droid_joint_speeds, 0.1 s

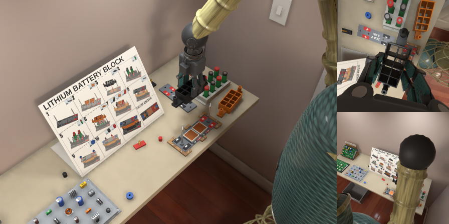R joints 158 3 2 128 -10 -28 120, 575 -223 1029, 3 -1 -100, -94 34 -4, 54. Torso joints 644. Camera 238 683 1964, 28 -60 -75, -91 -42 0

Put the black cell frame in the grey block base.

[0.15, -0.10, 0.25, 0.13, -0.01, -0.08, 0.29, 0.62, -0.014]
